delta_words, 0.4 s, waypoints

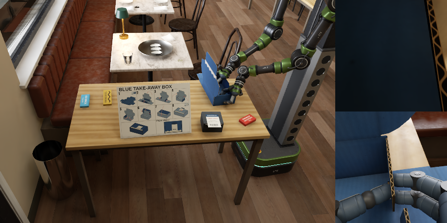R 339 1132 1692, -86 51 -7, -12 -6 99, 0, tips 0 -6 127, 12 8 131, -12 8 130. L 404 1149 1478, -63 77 -9, 19 5 -98, 27, tips 0 21 127, 12 -25 129, -12 -21 129. Base. Camera 1173, 2 65 76, 100 -3 0

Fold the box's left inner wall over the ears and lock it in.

R right 6 down 13 away 4 tipnear 1 open 1t500510494i500490494m500490496 L down 24 near 1 tipnear 1 ccw 1 close 21t500491497i500509499m500506499 B500500500
